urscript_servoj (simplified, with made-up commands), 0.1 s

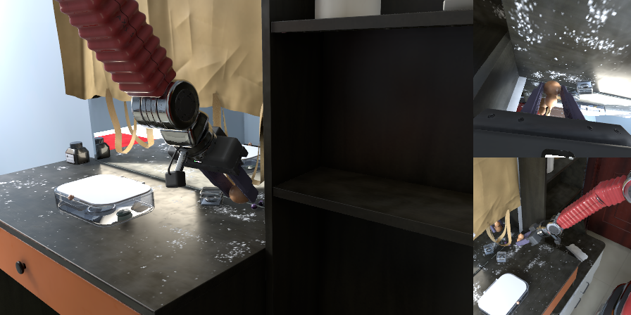R joints -7 37 106 -2 -7 2, 751 94 62, 69 9 -72, -13 99 0, 43. Camera 141 -451 348, 72 65 -26, 66 -75 -3
servoj([-0.1266, 0.6441, 1.8463, -0.0359, -0.1196, 0.0317])
rq_move(169)

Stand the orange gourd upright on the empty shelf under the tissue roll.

servoj([-0.1228, 0.5106, 1.9607, 0.0125, -0.0896, -0.0146])
rq_move(176)
